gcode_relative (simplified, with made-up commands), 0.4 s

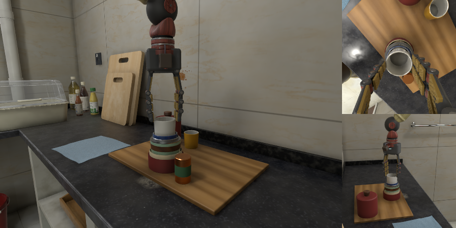R 629 -155 171, 0 -1 -100, 79 -61 1, 62. Camera 222 -541 281, 73 65 -19, 66 -75 -1

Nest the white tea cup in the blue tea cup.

G91 G1 X0.1 Y-0.1 Z-26.7 A0.0 B0.0 C0.0 S58.1
